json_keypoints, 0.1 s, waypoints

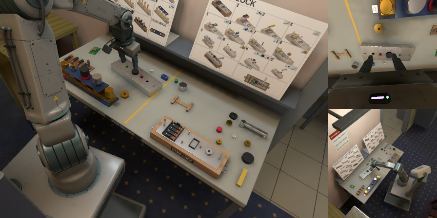R 524 24 157, 21 -5 -98, 23 97 0, 56. Base. Camera -171 -319 745, 65 15 -75, 34 -93 11
{"arm": {"points": [498.9, 30.0, 274.2, 515.6, -12.9, 157.1, 533.3, 60.8, 157.1]}, "base": [0.0, 0.0, 0.000]}

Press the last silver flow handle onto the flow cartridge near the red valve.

{"arm": {"points": [531.4, -54.1, 273.4, 550.6, -98.0, 157.0, 568.2, -24.3, 156.8]}, "base": [0.0, 0.0, 0.001]}
